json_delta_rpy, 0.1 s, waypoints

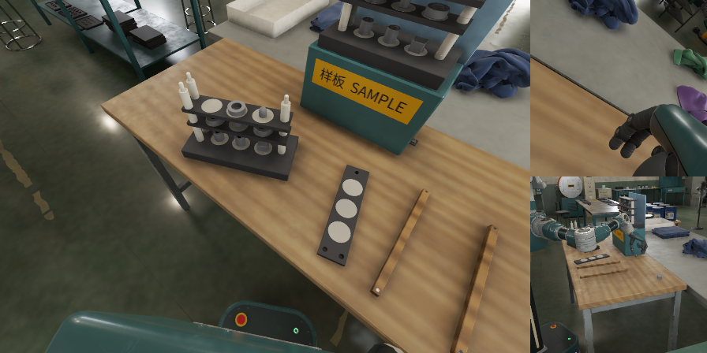R 455 -507 126, -3 0 -100, 79 -62 -2, 43, tips 14 18 124, 24 76 126, 6 75 125, -10 41 66, -21 39 60. Base. Camera 121 6 504, 54 10 -83, 17 -99 0

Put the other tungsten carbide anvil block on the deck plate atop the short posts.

{"arm": {"position": {"x": -8.5, "y": -29.4, "z": -3.8}, "rotation": {"roll": -0.4, "pitch": -0.2, "yaw": -4.4}, "grip": 0.44, "thumb": {"thumb_x": 0.1, "thumb_y": 0.1, "thumb_z": 0.0}, "index": {"index_x": 0.0, "index_y": 0.2, "index_z": 0.0}, "middle": {"middle_x": 0.0, "middle_y": 0.1, "middle_z": 0.0}, "ring": {"ring_x": -0.1, "ring_y": 0.1, "ring_z": -0.5}, "little": {"little_x": -0.3, "little_y": 0.7, "little_z": -0.7}}, "base": {"forward": 0.0, "left": 0.3, "turn_left": 0.0}}
